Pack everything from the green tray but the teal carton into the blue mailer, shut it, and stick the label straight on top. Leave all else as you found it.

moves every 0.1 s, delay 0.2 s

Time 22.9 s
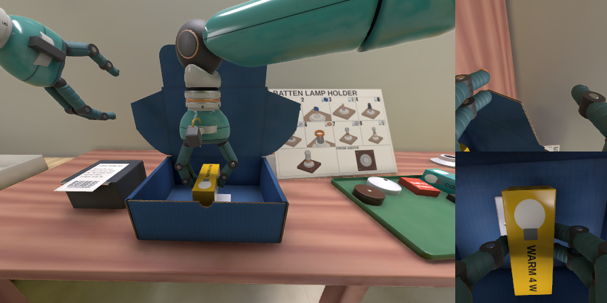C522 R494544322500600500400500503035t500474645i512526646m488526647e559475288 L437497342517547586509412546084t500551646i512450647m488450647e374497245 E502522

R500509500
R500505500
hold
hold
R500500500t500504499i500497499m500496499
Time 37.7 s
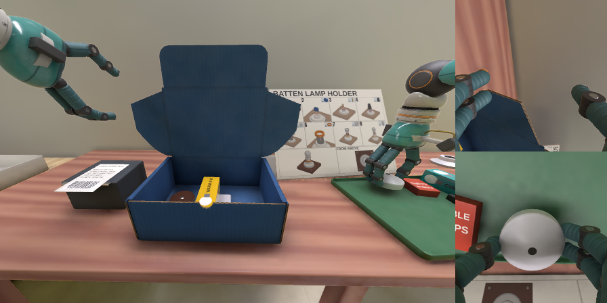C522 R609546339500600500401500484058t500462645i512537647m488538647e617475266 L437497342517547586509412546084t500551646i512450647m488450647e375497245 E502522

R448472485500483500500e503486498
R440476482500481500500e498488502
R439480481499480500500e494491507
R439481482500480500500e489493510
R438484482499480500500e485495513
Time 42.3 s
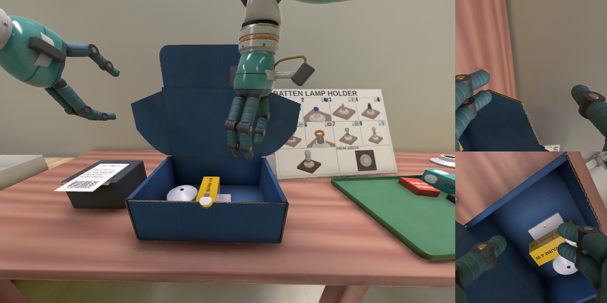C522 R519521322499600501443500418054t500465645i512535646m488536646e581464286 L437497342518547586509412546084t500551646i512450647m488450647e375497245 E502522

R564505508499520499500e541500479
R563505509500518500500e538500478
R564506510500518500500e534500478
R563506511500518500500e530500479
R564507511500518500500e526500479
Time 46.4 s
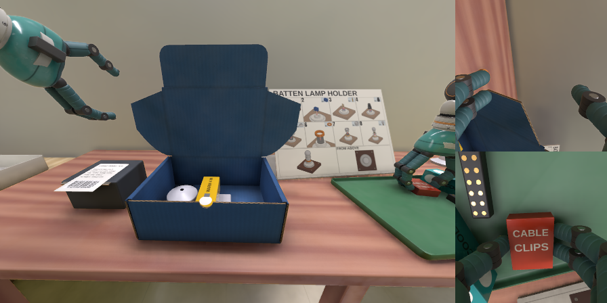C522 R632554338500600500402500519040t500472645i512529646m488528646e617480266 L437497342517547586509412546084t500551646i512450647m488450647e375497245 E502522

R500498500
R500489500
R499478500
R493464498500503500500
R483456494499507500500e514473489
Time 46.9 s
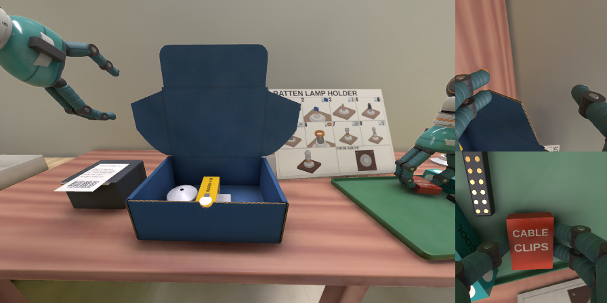C522 R632551338500600501402500519039t500472645i512528646m488528646e617479266 L437497342517547586509412546084t500551646i512450647m488450647e375497245 E502522

R465460488499514500500e516473485
R449471482500521500500e515479484
R441477480500524500500e510484487
R439479480500524500500e504487494
R438483480499525501500e500490500
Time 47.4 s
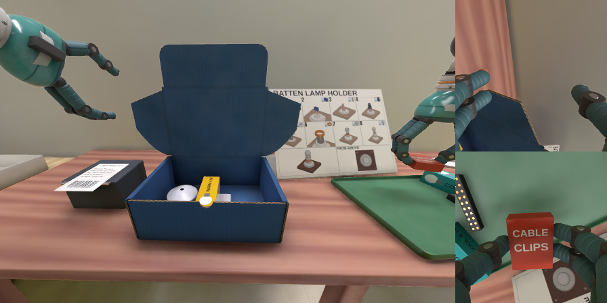C522 R611531331501600501411500546039t500471645i512528646m488528646e625466258 L437497342517547587509412546084t500551646i512450647m488450647e375497245 E502522

R438485481500525501500
R437487481500525501500
R435489483500525501500
R434493488499525501500
R434495493499524501500e472500528
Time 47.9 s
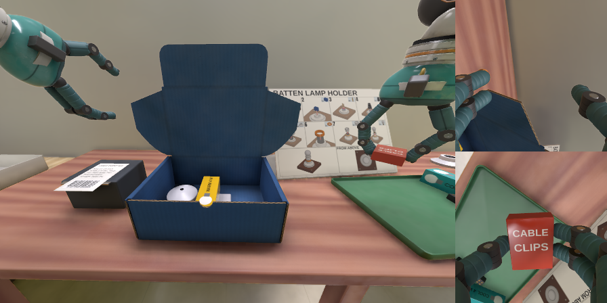C522 R581524322500600501437500577039t500471645i512528646m488528646e624462259 L437497342517547586509412546084t500551646i512450647m488450647e374497245 E502522

R433498499500522501500e465500531
R433500504500520500500
R433501506500520500500
R433501507500520501500
R434504508500519501500
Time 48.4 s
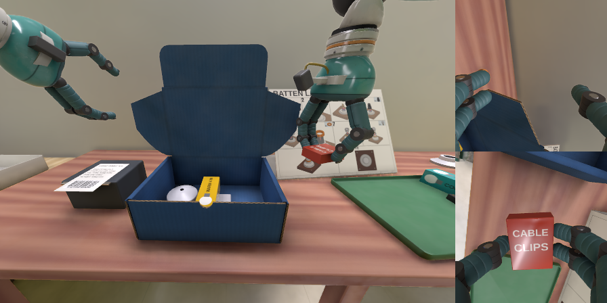C522 R542523321500600500476500597039t500472645i512528646m488528646e602463278 L437497342517547586509412546084t500551646i512450647m488450647e375497245 E502522

R438512507500517501500
R456532505501512500500e461515512
R476552503501507500500e477524505
R492557501500503501500
R499550500500501501500
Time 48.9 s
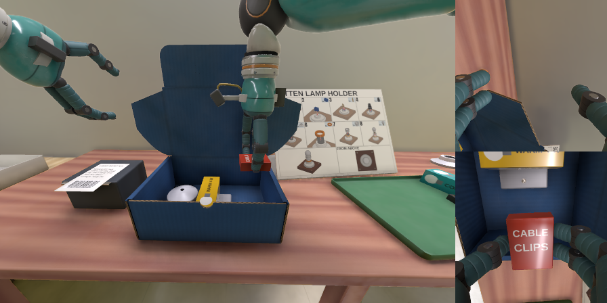C522 R516536324501600500502500600039t500472645i512528646m488528646e579471287 L437497342517547586509412546084t500551646i512450647m488450647e375497245 E502522

R501536500
R500523500
R500514500
R500509500
R500505500
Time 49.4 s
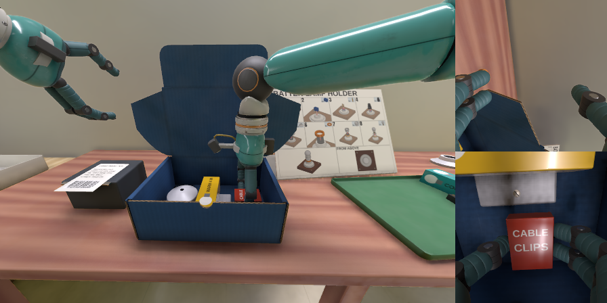C522 R515553324500600500503500600039t500472645i512528646m488528646e578481286 L437497342517547586509412546084t500551646i512450647m488450647e375497245 E502522

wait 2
R500499500t500507499i500495499m500495499
R500498500t500502500i500498500m500498500
R500497500t500499500i500501500m500501500
R500496500t500498500i500502500m500502500
R500490500t500497500i500504500m500504500
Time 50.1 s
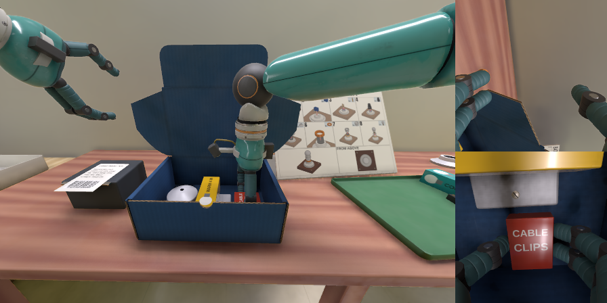C522 R515554324500600500503500600041t500471646i512528647m488528647e577481286 L437497342517547586509412546084t500551646i512450647m488450647e375497245 E502522

R500482500t500496500i500504500m500504500
R501468500t500496500i500504500m500504500
R502455500t500505500i500495500m500495500e505473502
R507446500500498500500t500505500i500495500m500495500e510467500
R517448499500494500500t500505500i500495500m500495500
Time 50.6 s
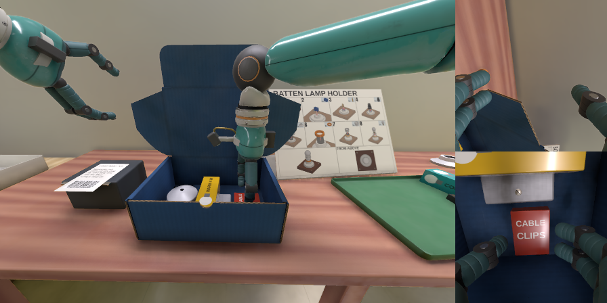C522 R515543324500600500503500600050t500466646i512533647m488533647e579474286 L437497342517547586509412546084t500551646i512450647m488450647e375497245 E502522

R537467498500487500500t500505500i500495500m500495500
R555487498500481499500t500503500i500498500m500498500
R563498497499479499500t500506498i500496499m500496499
R564499497499478500500t500502500i500499500m500499500
R564500497500478500500t500504499i500497499m500497499e545495473
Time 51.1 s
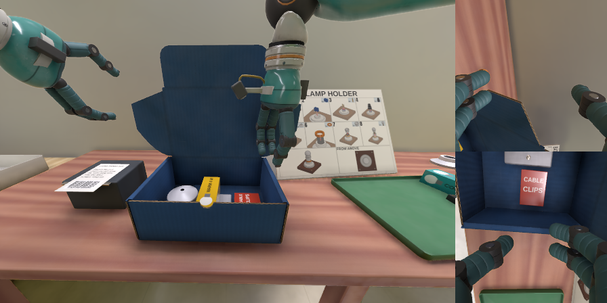C522 R530526323500600501485499599035t500474646i512526647m488526647e592466283 L437497342518547586509412546084t500551646i512450647m488450647e375497245 E502522

R564501497500478500500t500500501i500499500m500499500e541493471
R564502497500479499500t500499500
R564504497499479499500t500498501m500500501
R563505497499479500500
R563505498500480500500
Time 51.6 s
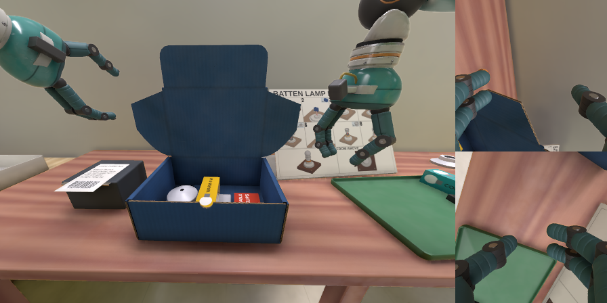C522 R564526321500600500448499586030t500477645i512524646m488524646e616464268 L437497342518547587509412546084t500551646i512450647m488450647e375497245 E502522

R563506498500480500500
R563508497500480499500
R563510497500480499500e515496477
R563510497500480500500
R563511497500480500500
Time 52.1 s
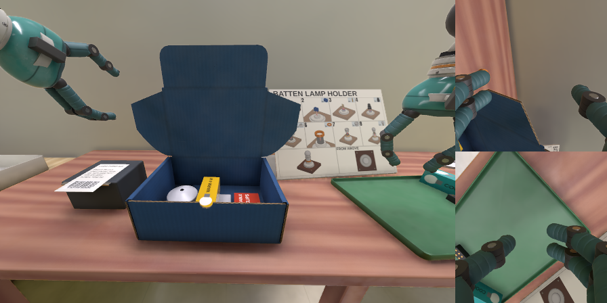C522 R598529320500600500421500561032t500475646i512524646m488524647e629463253 L437497342518547586509412546084t500551646i512450647m488450647e375497245 E502522

R561512497500481500500
R555514498500482500500
R546516498500485499500
R528518499500491499500
R511517500501496500500
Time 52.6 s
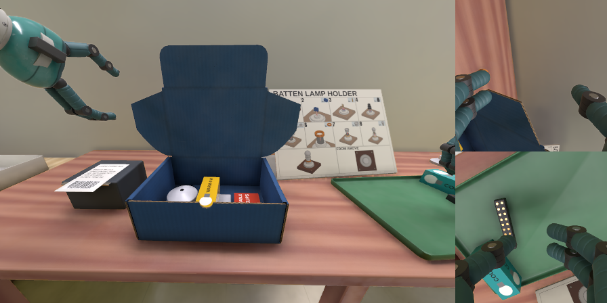C522 R631535318499600500405499530032t500475646i512524646m488524647e634465245 L437497342517547586509412546084t500551646i512450647m488450647e375497245 E502522

R502511500
hold
R500500500500500499500
hold
hold
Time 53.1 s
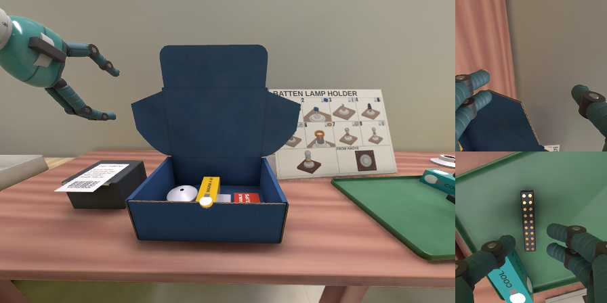C522 R638542318499600500402499522032t500475646i512524646m488524647e634468245 L437497342517547586509412546084t500551646i512450647m488450647e375497245 E502522

R501507500
R502515499
R502523499e498507504
R501526500
R500523500
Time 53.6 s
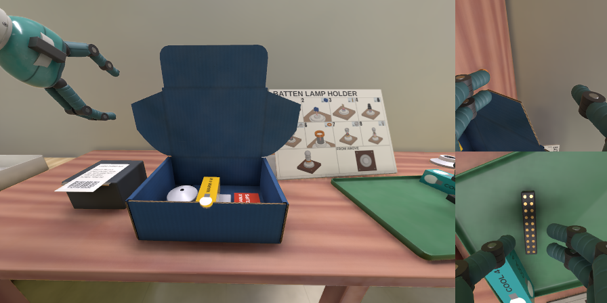C522 R639545317500600500402500522032t500475646i512524646m488524647e634469245 L437497342517547586509412546084t500551646i512450647m488450647e375497245 E502522

R500517499
R500508500
R500503500
hold
Rt500505500i500497501m500495500
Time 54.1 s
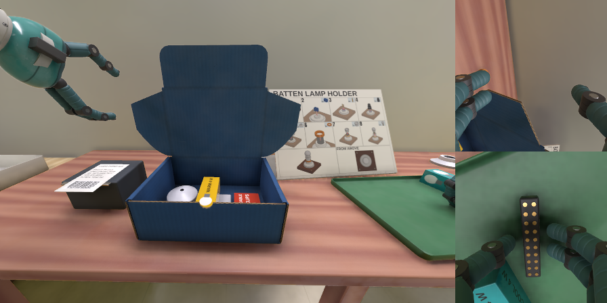C522 R639555317500600500402500522032t500475646i512524646m488524647e633473247 L437497342517547586509412546084t500551646i512450647m488450647e375497245 E502522

Rt500506500i500496501
Rt500506500i500496501m500494500
Rt500506500i500494500m500494500
Rt500506500i500494500m500494500
Rt500506500i500494500m500494500
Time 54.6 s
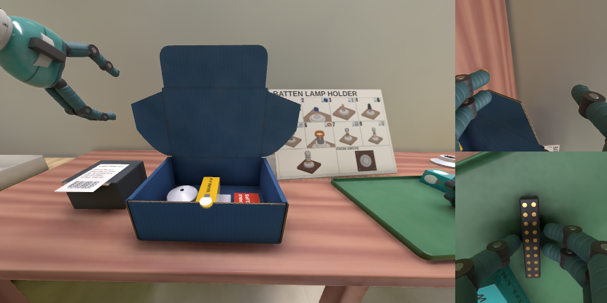C522 R639555317500600500402500522021t500481646i512520647m488519647e633473247 L437497342517547586509412546084t500551646i512450647m488450647e375497245 E502522

Rt500501500i500494500m500499500
Rt500504499i500497499m500497499
Rt500508496i500494497m500493497
Rt500513494i500492496m500490496
Rt500514494i500491496m500490496
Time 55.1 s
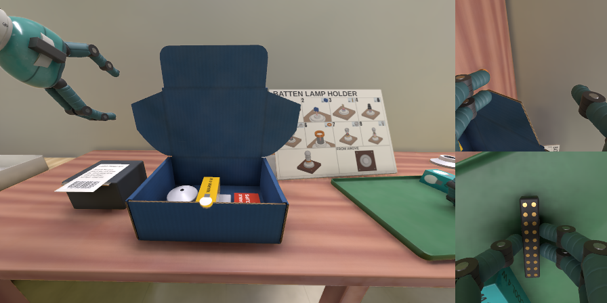C522 R639555317500600500402500522014t500484646i512515647m488515647e633473247 L437497342517547586509412546084t500551646i512450647m488450647e375497245 E502522

Rm500490496
hold
hold
R500490500
R499478500
R494464501500498500500
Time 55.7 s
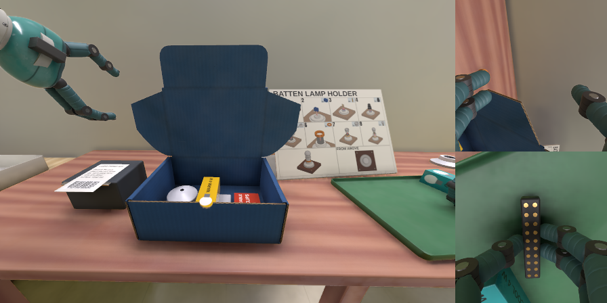C522 R639555317500600500402500522012t500485645i512515647m488515647e633473247 L437497342517547586509412546084t500551646i512450647m488450647e375497245 E502522

R484457501499494500500
R466460502500487500500
R449469502500481500500
R441476502500477500500e495488509
R439478503500476500500
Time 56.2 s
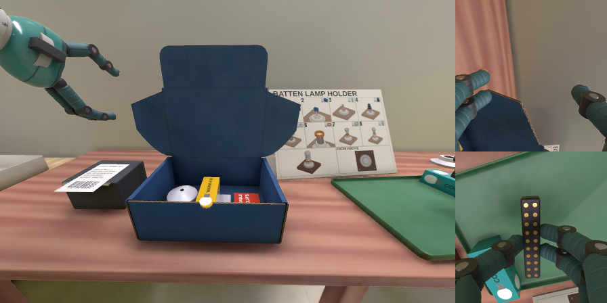C522 R632538318500600500401500512012t500485645i512515647m488515647e634466245 L437497342517547587509412546084t500551646i512450647m488450647e375497245 E502522

R438479502499477501500
R438481502499477501500
R438483503500476500500
R437486503500476500500
R436488503500476501500e477499529
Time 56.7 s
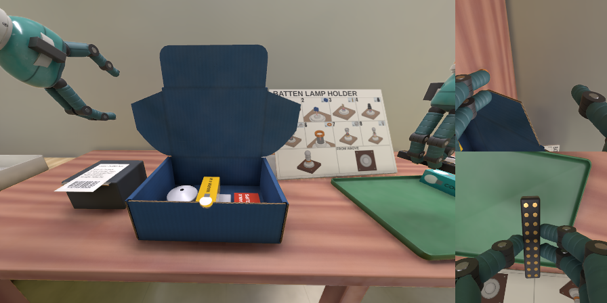C522 R599526319500600500405500470012t500485645i512515647m488515647e630462252 L437497342517547586509412546084t500551646i512450647m488450647e375497245 E502522

R436489503500475501500
R437491503500475500500
R436493503500475500500
R435496502500474501500
R435497502500473501500e458501529
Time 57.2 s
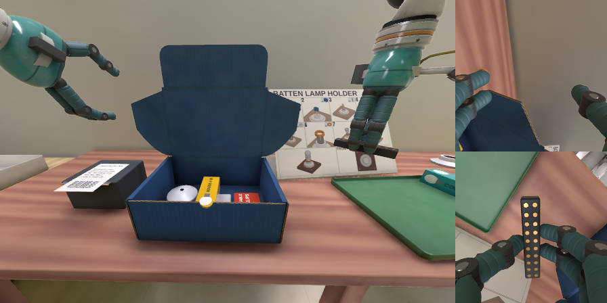C522 R561519321500600500431500427012t500485645i512515647m488515647e612463271 L437497342517547586509412546084t500551646i512450647m488450647e375497245 E502522

R435499503500472500500e453500527
R436501503500472500500e450501525
R438508502500472500500
R443518502500475501500
R461535502501483501500
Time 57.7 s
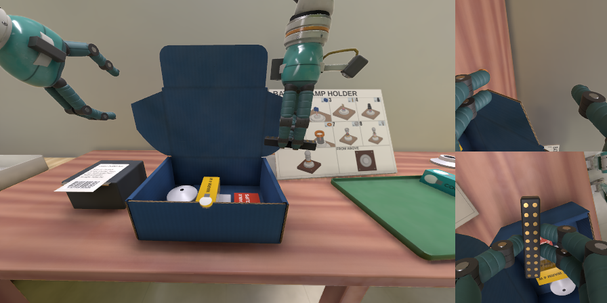C522 R527519322500600499476499403012t500485645i512515647m488515647e587464285 L437497342517547586509412546084t500551646i512450647m488450647e375497245 E502522

R482551501501492501500
R495555500
R499547500
R500533500e497514498
R500521500e498507499
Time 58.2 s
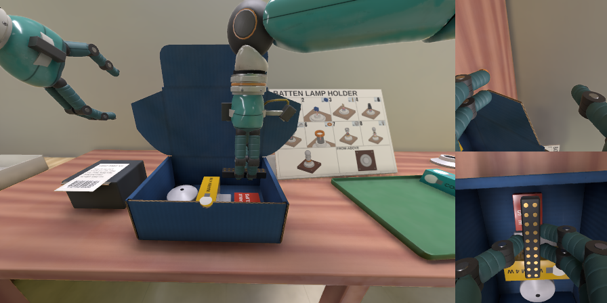C522 R512541323499600500497500400012t500485645i512515647m488515647e577477287 L437497342517547586509412546084t500551646i512450647m488450647e374497245 E502522

R500512500
R501510499
R501503500
R500501500
hold
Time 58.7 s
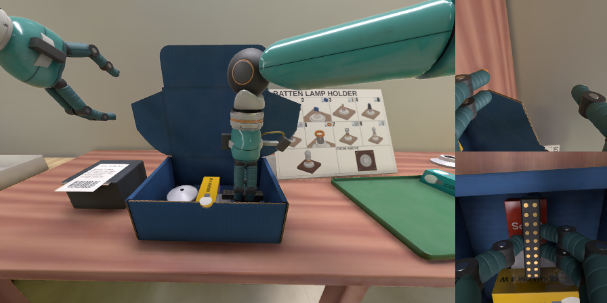C522 R513550323499600500497500400012t500485645i512515647m488515647e577480286 L437497342517547586509412546084t500551646i512450647m488450647e375497245 E502522

hold
R500499500t500509496i500493497m500492497
R500498500t500503499i500498499m500497499
R500497500t500499500i500501500m500501500
R500496500t500498500i500502500m500502500
R500490500t500497500i500503500m500503500
R501482500t500496500i500504500m500504500
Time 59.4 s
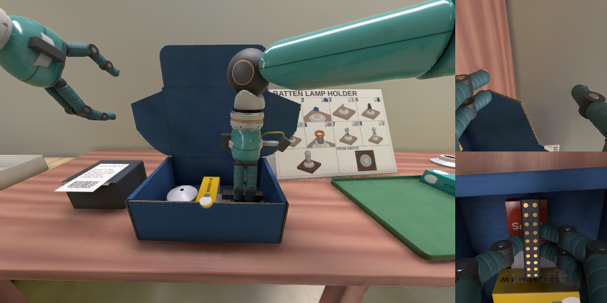C522 R512550323499600500497500400014t500484646i512516647m488515647e577480286 L437497342517547586509412546084t500551646i512450647m488450647e375497245 E502522

R501467500t500495500i500504500m500505500
R500453499500500499500i500502500m500503500 L501500500
R498443494502500500500i500501500
R497440486505500500500
R496441476509500501500e513464497
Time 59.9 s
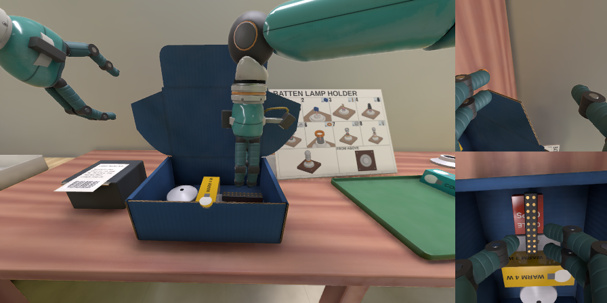C522 R513536323500600500497500400025t500479646i512521647m488521647e578473287 L437497342517547586509412546084t500551646i512450647m488450647e375497245 E502522

R494444470512500501500
R496443477513500501500
R499440492513500500500
R503442512512500499500
R506447528511500499500
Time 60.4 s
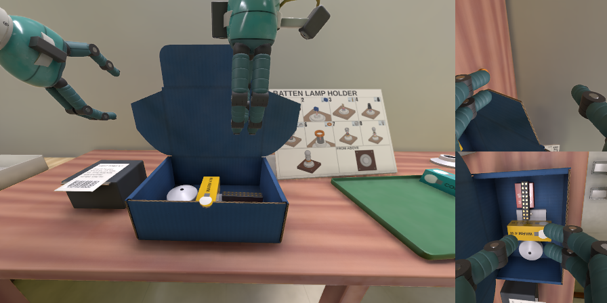C522 R510504312498598518497518402026t500478646i512521647m488521647e583455285 L438497342517547586509412546084t500551646i512450647m488450647e375497245 E502522

R508450538510500499500
R509453541509501498500
R507464543511501498500e492482496
R504477542513500499500e494489497
R503489535512500499500
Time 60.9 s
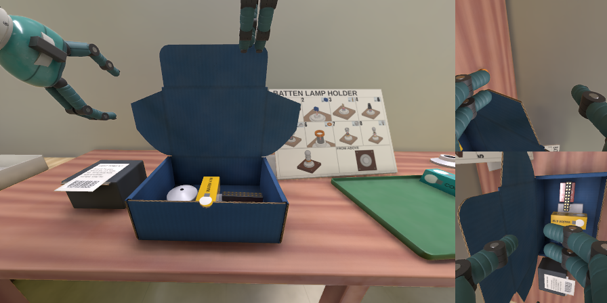C522 R514475327500593537497537407026t500478646i512521647m488521647e582440282 L438497342517547586509412546084t500551646i512450647m488450647e375497245 E502522

R501497524509500500500
R500501512505500500500
hold
hold
hold
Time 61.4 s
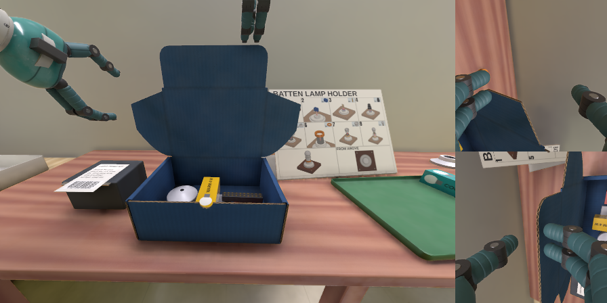C522 R515469343501585552497552415026t500478646i512521647m488521647e579439282 L438498342517547586509412546084t500551646i512450647m488450647e375497245 E502522

R500507500 L507505495500503500500
R500513501 L515511490500506500500
R499519501 L523518483499510500500
R499521501t500505500i500496500m500495500 L529522479499514500500
R499520501t500506500i500495500m500494500 L534526476499516500500
